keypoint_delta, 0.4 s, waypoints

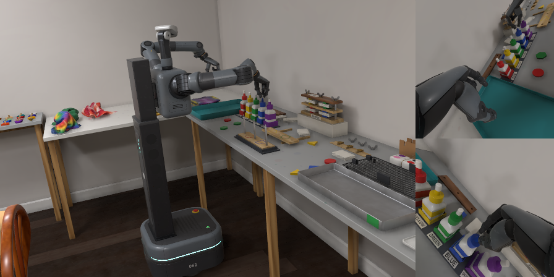R 282 491 2392, 1 100 -1, 82 0 58, 4, tips 17 37 123, 24 57 125, 6 58 124, -13 42 57. L 6 400 2766, 0 100 1, -98 0 18, 39, tips 17 -9 124, 27 -84 125, 6 -44 75, -13 -40 66. Base. Camera 669, -3 29 96, 100 10 0

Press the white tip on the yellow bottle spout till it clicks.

R500514500504500503497500498t501509497i500494498m500495498r500500500 L500500500504500499496500500t500500500i500500500m500500500r500500500 B500500500
